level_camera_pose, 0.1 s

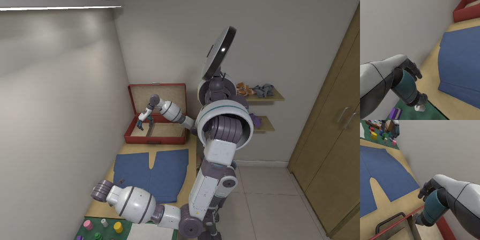R -338 835 1159, -6 99 8, -84 0 -54, 52, tips 21 22 153, 30 94 154, 6 94 154. L -480 916 553, 0 100 0, 80 0 -60, 53, tips 22 -21 153, 30 -94 155, 6 -95 154. Base. Camera 1056, -3 56 83, 100 6 0
R416709540494599508416500446052t500500500i500500500m500500500 L380729388500600500580500440053t500500500i500500500m500500500 B500500500

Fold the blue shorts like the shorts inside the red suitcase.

R409712534490599508425498434052 L381730390500600500575500434052t500499500i500501500
